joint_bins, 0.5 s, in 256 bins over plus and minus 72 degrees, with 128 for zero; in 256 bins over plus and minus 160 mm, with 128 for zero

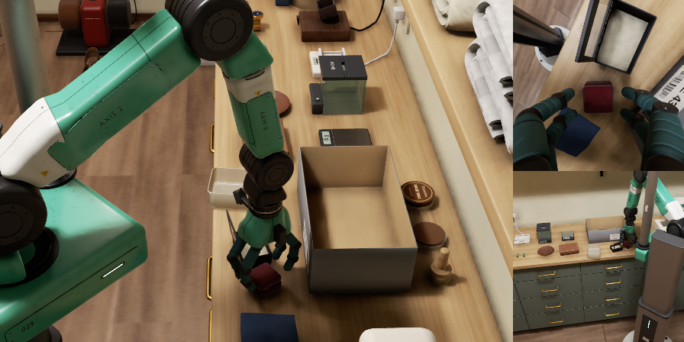R joints -70 52 117 1 11 -11, 207 398 49, 0 0 -100, 18 98 0, 68, tips 18 -42 146, 18 42 147, -18 42 147, -18 -42 147. Torso joints 950. Camera 884 -355 1082, -53 58 -62, 73 68 1

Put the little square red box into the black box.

128 134 126 128 124 127 138 128 128 128 128 128 128 128 128 128 128 128 128 128
